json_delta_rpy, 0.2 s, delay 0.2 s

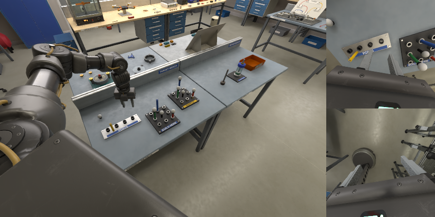R 391 -498 374, 0 0 -100, 0 -100 0, 110. L 496 522 156, 0 0 -100, 57 -82 0, 44. Base. Head 32 49. Camera 117 41 778, 56 35 -75, 52 -85 0

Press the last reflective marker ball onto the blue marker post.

{"left": {"position": {"x": -20.4, "y": 38.7, "z": -12.4}}}
